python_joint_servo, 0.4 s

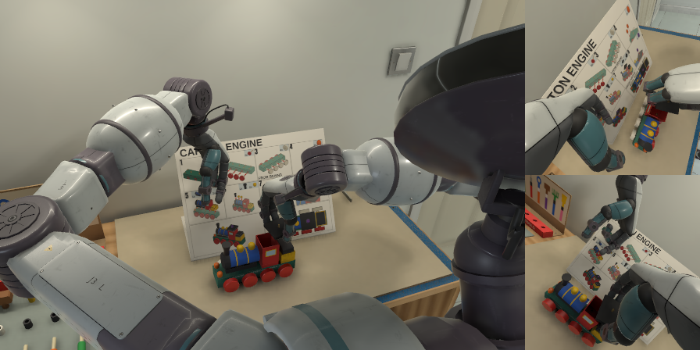R joints 101 34 -76 124 43 -92 74, 638 27 157, 0 0 -100, 98 17 1, 54, tips 22 19 153, 34 93 155, 9 94 155. L joints 113 40 -78 88 92 -93 15, 736 164 206, -53 21 -82, -66 51 55, 39, tips 21 -17 153, 21 -99 155, 8 -54 93. Torso joints 419. Base. Camera -66 326 822, 78 -28 -56, -33 -94 2
right.servo_j([1.759, 0.587, -1.331, 2.171, 0.754, -1.601, 1.287])
right.gripper.move(0.054)
right.move_thumb(0.022, 0.019, 0.153)
right.move_index(0.034, 0.093, 0.155)
right.move_middle(0.009, 0.094, 0.155)
left.servo_j([1.970, 0.696, -1.353, 1.534, 1.603, -1.632, 0.267])
left.gripper.move(0.039)
left.move_thumb(0.021, -0.017, 0.153)
left.move_index(0.021, -0.099, 0.155)
left.move_middle(0.008, -0.054, 0.093)
torso.move(0.419)
base.move(0.000, 0.000, 0.000)

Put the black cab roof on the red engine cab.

right.servo_j([1.759, 0.495, -1.364, 2.132, 0.705, -1.717, 1.435])
right.gripper.move(0.039)
right.move_thumb(0.022, 0.027, 0.152)
right.move_index(0.033, 0.090, 0.154)
right.move_middle(0.009, 0.091, 0.154)
left.servo_j([1.970, 0.696, -1.352, 1.535, 1.603, -1.631, 0.267])
left.move_middle(0.009, -0.054, 0.093)
